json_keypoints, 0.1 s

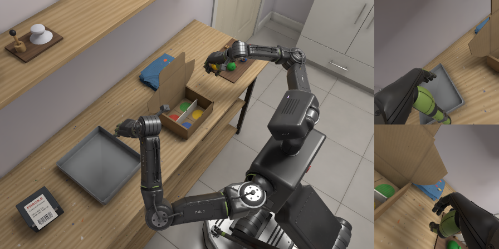R 516 -258 927, 3 -6 -100, 100 4 2, 23, tips 15 28 124, 23 66 125, 7 66 125, -10 40 66, -21 39 59. L 513 290 1007, 0 0 -100, -100 0 0, 96, tips 15 12 123, 21 -106 124, 4 -106 125, -13 -107 122, -28 -104 102. Base. Camera -9 693 2015, 33 -47 -82, -80 -61 3
{"right": {"points": [513.2, -250.4, 1046.6, 494.8, -258.7, 926.3, 538.1, -257.0, 927.4], "thumb": [14.8, 27.9, 124.0], "index": [23.5, 66.4, 124.8], "middle": [6.6, 66.0, 125.0], "ring": [-9.9, 40.2, 65.8], "little": [-21.1, 39.2, 59.3]}, "left": {"points": [512.9, 290.0, 1127.0, 454.6, 289.7, 1007.1, 570.6, 289.7, 1006.9], "thumb": [15.1, 12.0, 123.1], "index": [21.1, -105.6, 124.2], "middle": [4.0, -106.2, 125.3], "ring": [-12.5, -106.9, 121.5], "little": [-28.1, -104.4, 102.2]}, "base": [0.0, 0.0, 0.000]}

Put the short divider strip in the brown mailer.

{"right": {"points": [522.6, -303.6, 1041.5, 503.8, -310.9, 921.2, 547.1, -309.5, 922.2], "thumb": [14.9, 27.7, 124.0], "index": [23.4, 66.4, 124.8], "middle": [6.6, 66.1, 125.0], "ring": [-9.9, 40.6, 65.7], "little": [-20.8, 39.1, 59.3]}, "left": {"points": [513.0, 290.1, 1126.9, 454.8, 289.7, 1007.0, 570.8, 289.7, 1006.7]}, "base": [0.1, -0.1, 0.000]}
